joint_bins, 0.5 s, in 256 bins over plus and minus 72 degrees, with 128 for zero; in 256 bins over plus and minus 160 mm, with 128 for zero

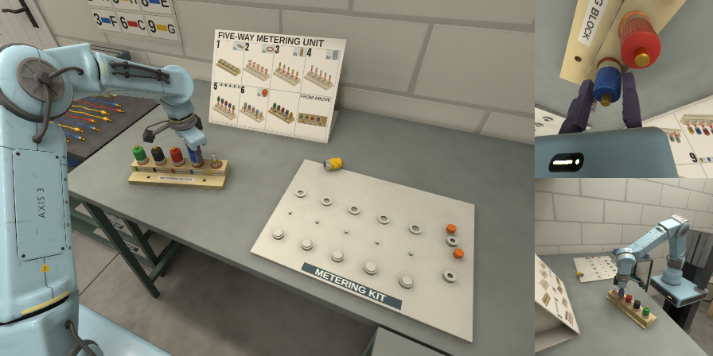R joints -35 42 -28 87 4 66 10, 607 173 78, 1 0 -100, 46 89 1, 37. Torso joints 445. Base. Camera 118 -313 599, 63 33 -70, 42 -91 -5

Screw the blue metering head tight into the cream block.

144 120 156 136 109 118 40 132 129 128 128 128
